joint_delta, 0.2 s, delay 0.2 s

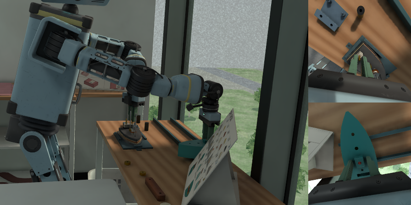R joints 81 20 -67 42 65 -85 11, 624 -265 889, 0 0 -100, -15 99 0, 40. L joints 92 21 -105 113 73 -77 -47, 338 45 886, 0 0 -100, 61 -80 0, 13. Torso joints 497. Base. Camera 160 -1873 1394, 14 97 -21, 99 -13 6

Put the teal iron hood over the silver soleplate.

R500501500501500500500469 B500500500
